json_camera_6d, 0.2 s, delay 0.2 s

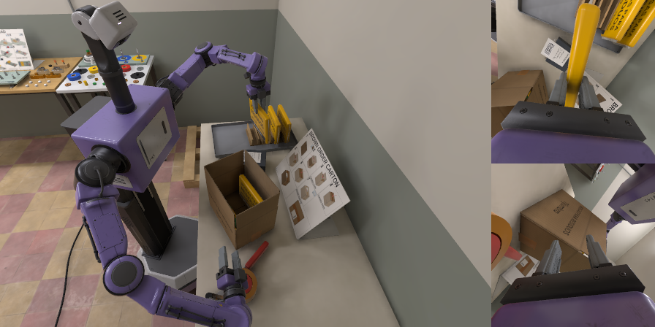R -59 316 837, -17 -63 76, -70 -47 -54, 49. L 64 -252 1099, 9 69 72, 93 -31 18, 26. Base. Camera 961, 1 -69 -72
{"right": {"position": [-0.059, 0.316, 0.837], "rotation": [-0.695, 0.624, 0.357, -0.699, -0.468, -0.541], "gripper": 0.049}, "left": {"position": [0.064, -0.252, 1.099], "rotation": [-0.345, -0.657, 0.670, 0.935, -0.306, 0.181], "gripper": 0.026}, "base": [0.000, 0.000, 0.000]}

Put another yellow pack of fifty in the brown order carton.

{"right": {"position": [-0.059, 0.316, 0.837], "rotation": [-0.695, 0.624, 0.358, -0.699, -0.468, -0.541], "gripper": 0.049}, "left": {"position": [0.039, -0.211, 0.984], "rotation": [-0.433, -0.624, 0.650, 0.895, -0.383, 0.228], "gripper": 0.022}, "base": [0.000, 0.000, 0.000]}
